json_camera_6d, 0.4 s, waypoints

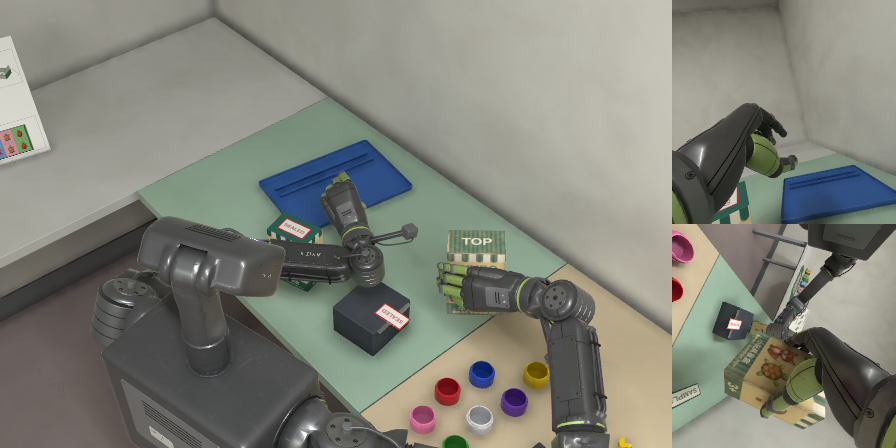R 245 99 1493, -3 -28 96, -99 14 1, 96, tips 16 -13 123, 22 105 125, 4 101 126, -13 101 122, -28 107 100. L 26 -76 1789, -1 -31 95, 43 86 28, 20, tips 15 -23 125, 15 -72 126, 6 -44 74, -10 -40 66, -21 -40 60. Base. Camera 1396, -2 -72 -69
{"right": {"position": [0.245, 0.099, 1.493], "rotation": [0.139, 0.950, 0.278, -0.990, 0.143, 0.006], "gripper": 0.096, "thumb": [0.016, -0.013, 0.123], "index": [0.022, 0.105, 0.125], "middle": [0.004, 0.101, 0.126], "ring": [-0.013, 0.101, 0.122], "little": [-0.028, 0.107, 0.100]}, "left": {"position": [0.026, -0.076, 1.789], "rotation": [0.903, -0.412, -0.124, 0.430, 0.858, 0.280], "gripper": 0.020, "thumb": [0.015, -0.023, 0.125], "index": [0.015, -0.072, 0.126], "middle": [0.006, -0.044, 0.074], "ring": [-0.010, -0.040, 0.066], "little": [-0.021, -0.040, 0.060]}, "base": [0.000, 0.000, 0.000]}

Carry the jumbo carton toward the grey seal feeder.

{"right": {"position": [0.244, 0.099, 1.493], "rotation": [0.141, 0.951, 0.275, -0.990, 0.143, 0.013], "gripper": 0.086, "thumb": [0.014, -0.001, 0.126], "index": [0.022, 0.098, 0.126], "middle": [0.004, 0.095, 0.126], "ring": [-0.012, 0.098, 0.123], "little": [-0.028, 0.107, 0.100]}, "left": {"position": [0.026, -0.076, 1.790], "rotation": [0.903, -0.411, -0.124, 0.429, 0.859, 0.280], "gripper": 0.020, "thumb": [0.015, -0.023, 0.125], "index": [0.014, -0.071, 0.125], "middle": [0.006, -0.044, 0.073], "ring": [-0.010, -0.040, 0.066], "little": [-0.021, -0.040, 0.059]}, "base": [-0.028, -0.047, 0.003]}
